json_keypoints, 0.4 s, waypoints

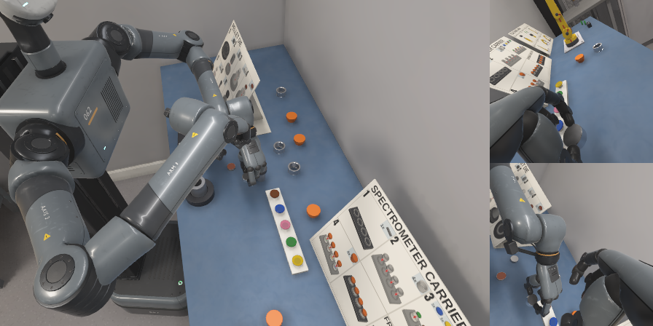R 454 -50 1124, 1 -1 -100, 62 78 0, 25, tips 17 18 108, 27 75 109, 6 44 75, -13 40 67. L 484 13 907, -7 -9 -99, -50 86 -4, 14, tips 17 -25 108, 26 -66 109, 6 -45 63, -14 -43 56. Camera 561 -609 1768, -9 62 -78, 100 7 -6
{"right": {"points": [453.1, -49.6, 1243.5, 439.9, -68.0, 1123.5, 468.2, -32.4, 1123.6], "thumb": [17.1, 17.6, 107.8], "index": [26.5, 75.1, 109.4], "middle": [5.6, 44.0, 75.0], "ring": [-13.1, 40.2, 67.2]}, "left": {"points": [493.0, 23.2, 1026.0, 475.7, 27.5, 906.1, 493.0, -2.2, 907.4], "thumb": [17.4, -24.6, 108.1], "index": [25.7, -66.1, 109.2], "middle": [5.6, -45.0, 63.2], "ring": [-13.6, -42.9, 56.2]}}

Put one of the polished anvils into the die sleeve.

{"right": {"points": [452.9, -49.5, 1243.6, 439.6, -68.2, 1123.6, 468.2, -32.3, 1123.6], "thumb": [17.4, 18.2, 107.9], "index": [26.6, 74.9, 109.3], "middle": [5.6, 44.0, 74.9], "ring": [-12.9, 40.2, 67.0]}, "left": {"points": [388.8, 24.1, 1020.4, 370.9, 24.4, 901.3, 372.9, 4.6, 902.6], "thumb": [20.8, -39.7, 101.9], "index": [24.7, -51.6, 102.1], "middle": [5.6, -45.0, 63.1], "ring": [-13.5, -42.9, 56.1]}}
